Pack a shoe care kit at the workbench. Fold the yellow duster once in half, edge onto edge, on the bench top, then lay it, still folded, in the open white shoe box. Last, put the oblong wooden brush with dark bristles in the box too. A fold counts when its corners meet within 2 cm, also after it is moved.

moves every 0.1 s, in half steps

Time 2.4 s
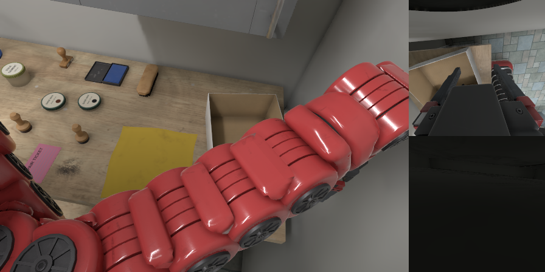C555 R562603243500600500484500401080e517536223 L566621309500600500484500401080e523554284

R494498497500500500460 L496498500500500500460
R488500515504498500460 L495498511502498502460
R479506544510494503460 L492500531505492505460
R469510579517488506460 L489502559509486509468
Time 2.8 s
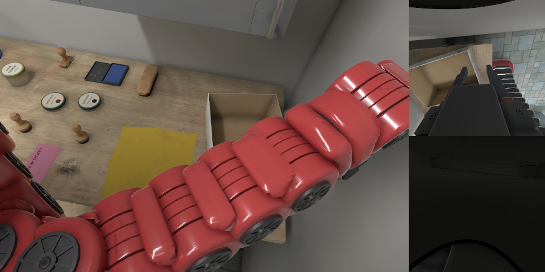C555 R561604246499600502486502401047e516537223 L566621311499600501486501401039e523554285

R461512608525482507474 L486504585513478512500
R462508622533480508500 L484506603516474514500
R467504625542480505500 L481506611518470514500
R475502614546482503500 L481508609521468512500
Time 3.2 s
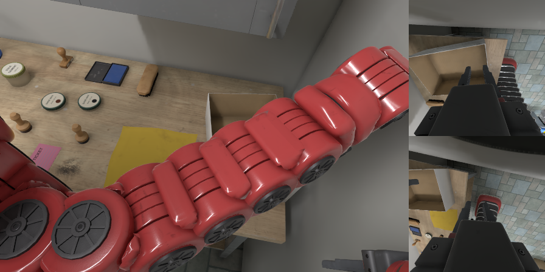C555 R556605262495599515494515401028e517543227 L564623324492599507496507400028e527555293

R480502598550484502500e512564481 L482506605525468511500e528504556
R486504585552486500500 L484508599527466507500
R487510573553490498500 L485506593530466503500
R489512563553492496500 L488508587532466498500
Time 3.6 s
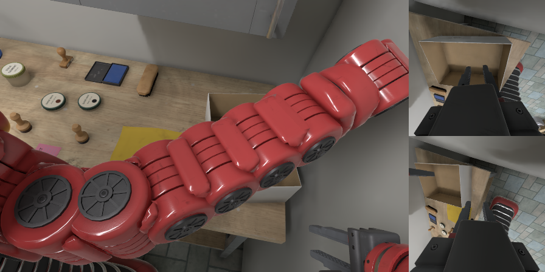C555 R554606277493591542502542409028e518554224 L562624341484597519515522404028e530556300

R484520552551496496500 L492510582537466492500
R481524544549498492500 L493516576538466488500
R476530535548500489500 L498516568538470482500
R468538531544500485500 L494524566537474478500
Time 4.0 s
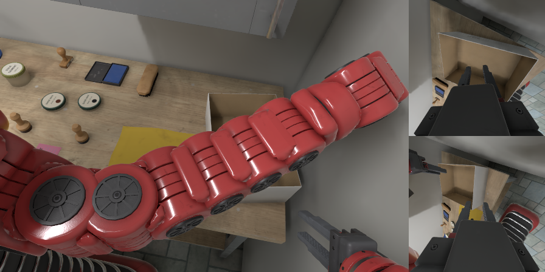C555 R552610284495578562505562422028e516573220 L562627352485593534532537413028e530565302

R463544528541500481500 L490526565536478470500
R451552526536500472500 L482530568530482463500
R439558525530500465500 L474528571523488456500
R427560520521498458500 L463522574516494453500e373592586
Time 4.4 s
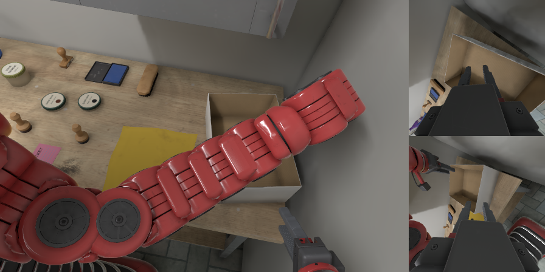C555 R545618289506565575515574435028e505596221 L559632363497589546548542423028e522581305

R420558515513496455500 L456514569507498455500e353574620
R414552510503492454500e387608519 L447508558501498458500e346560643
R413548506495490453500e402590499 L437510543492500463500e350552650
R413544504489486454500e420574479 L424516529486498468500e355546638
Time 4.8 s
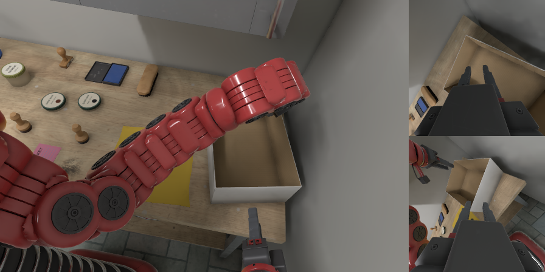C555 R533626290518561577534570437028e487615225 L552633373516586548558532425028e500591324

R413538504483480454500e438556465 L411516522481496472500
R413538504481476457500e451542456 L405510517481494474500
R415532506479474457500e461528455 L402502515480492478500
R419532507479474459500e467518456 L398502512480490480500
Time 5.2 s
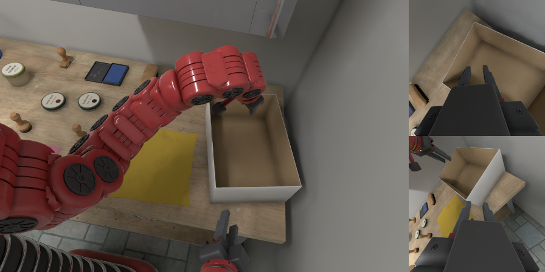C555 R523631290524563574552556436028e478622219 L541636375525587542562519424028e480596340

R422530509478472461500e477506457 L396498512480488484500e378500558
R426532509478470463500e485498460 L396498510482488484500e380494548
R428530512478468465500e488494466 L396498508481486488500e384492541
R430532514478468467500e486494478 L397500506483486490500e388492531
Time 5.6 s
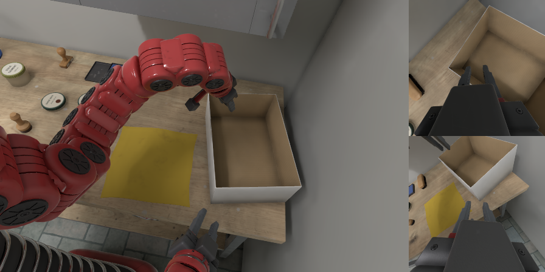C555 R511637293526566570573534440028e474623213 L524637376529589535568506427028e462596348

R432534516478466467500 L397504506481486490500e388490525
R431536518480466467500 L395508504483484492500e391490515
R429536522482464468500 L395512504483484494500e394496510
R425540523481462470500 L391520501482480496500e403508503
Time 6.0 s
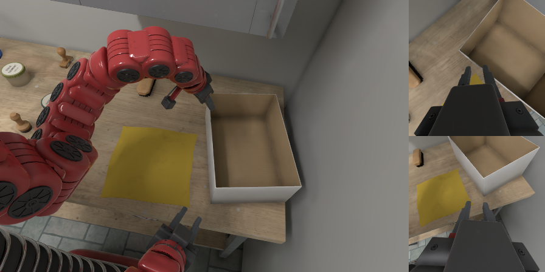C555 R501642296526569567586515451028e471623211 L509639377530590530574498432028e445595351

R420542527483462470500 L387526501480480498500
R422542527485464472500 L393530500482480498500
R428538528489468477500 L405530499484482500500
R443530522492476485500 L430522498488484501500
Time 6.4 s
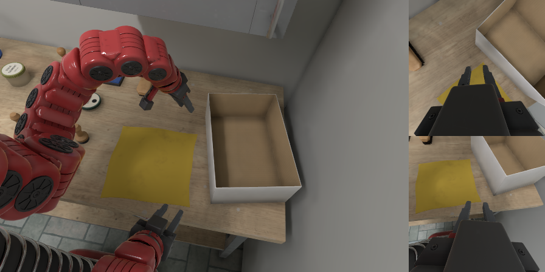C555 R490649300524571566594499467028e468623212 L494643377528593525580491441028e431598350

R462518512495484491500 L456512497
hold
L490500499498498500500
hold
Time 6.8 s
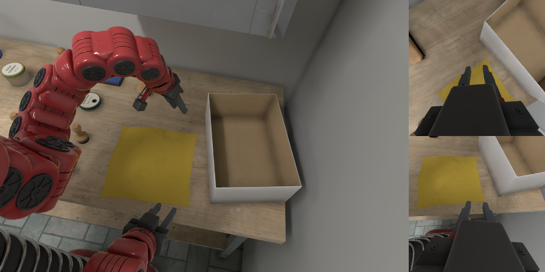C555 R487650301522572566596496472028e467624212 L490645377527593523582490444028e427599350

hold
hold
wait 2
R498496498 L496494498
hold
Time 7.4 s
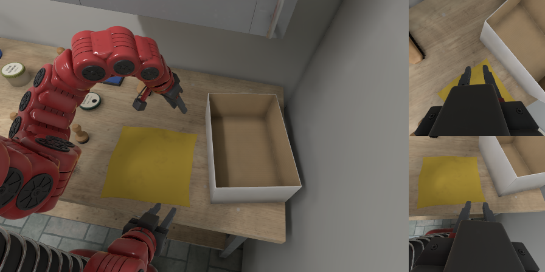C555 R487650301522572566596496472028e467624212 L490645377527593523582490444028e427599350

R496496498
hold
hold
R473506505500494498500 L476508499496494502500
R446514512502488496500 L452520498492488501500
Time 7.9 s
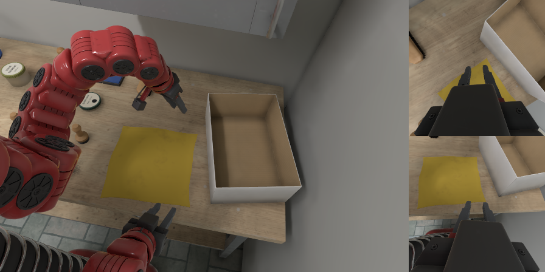C555 R486650301522572566596496472028e467624212 L490645377527594523582490444028e427599350

R411526522502480496500 L422536499487480505500
R386534531503474494500 L398546498483472504500
R369540539503466494500 L381556498481468508500
R364544544503462494500e472514519 L371562497479464508500e427518469
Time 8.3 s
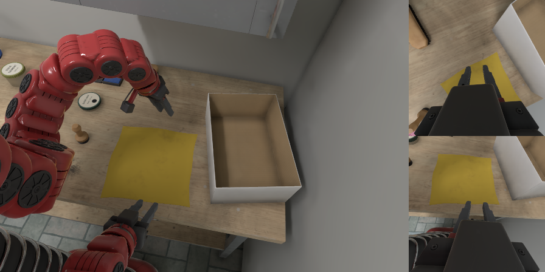C555 R472655305516570569598494483028e462627213 L477651377523596519588488455028e419602347

R363542548502458496500 L368564497477462509500
R365544553500456496500 L366564496477460509500
R367546551500454498500 L364562494479460512500e443528469
R375544552500454500500 L368562491479460512500e451536470
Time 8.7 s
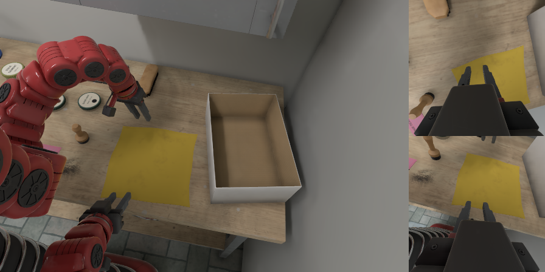C555 R452662313502570572600492505028e458629218 L458661377515598511596488474028e408605342

R392538544500458500500 L384554490480464512500e463532475
R415532534500466502500 L408544491485470510500
R445520522 L440526495
R469510510 L466512496
